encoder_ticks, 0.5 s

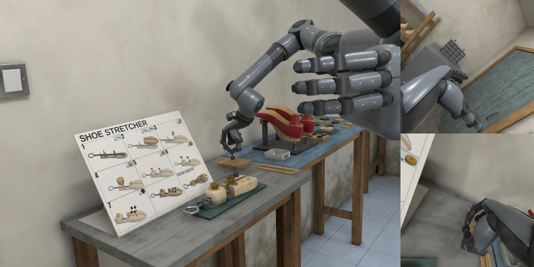R joints 62 108 -88 126 -131 67 -67, 401 -431 96, 1 0 -100, 46 -89 0, 5, tips 16 30 108, 25 58 109, 6 45 63, -14 42 57. L joints 131 20 108 144 -45 -112 -36, 375 424 430, 88 -48 -5, -48 -88 1, 96, tips 17 13 122, 29 -106 123, 6 -107 125, -18 -107 121. Torso joints 693. Base. Camera 532 894 465, -1 -98 -22, -100 3 -6
2748,3275,1048,3477,558,2814,1288,5,16,30,108,25,58,109,6,45,63,-14,42,57,3543,2277,3277,3684,1534,776,1642,96,17,13,122,29,-106,123,6,-107,125,-18,-107,121,693,0,0,2048

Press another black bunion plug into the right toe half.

2819,2989,1030,3513,645,3134,1672,0,18,39,104,24,49,105,6,45,64,-13,42,57,3543,2277,3276,3684,1533,776,1643,96,17,13,122,29,-106,124,6,-107,125,-18,-107,121,693,0,0,2048
